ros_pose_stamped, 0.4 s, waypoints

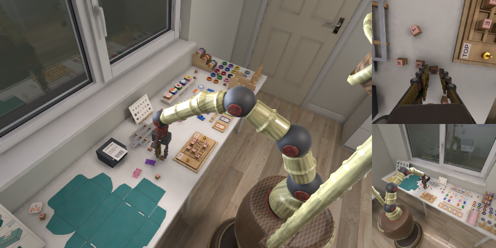R 643 250 47, -1 -1 -100, -88 -48 1, 27. Base. Camera 21 688 1085, 50 -48 -72, -64 -77 7
pose: {position: {x: 0.6426, y: 0.2498, z: 0.0468}, orientation: {x: 0.861, y: -0.509, z: -0.003, w: 0.006}}
gripper: {position: 0.0274}
base: {forward: 0.0000, left: 0.0000, turn_left: 0.000}

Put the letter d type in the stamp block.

pose: {position: {x: 0.6427, y: 0.2493, z: 0.0363}, orientation: {x: 0.863, y: -0.505, z: 0.000, w: 0.004}}
gripper: {position: 0.0134}
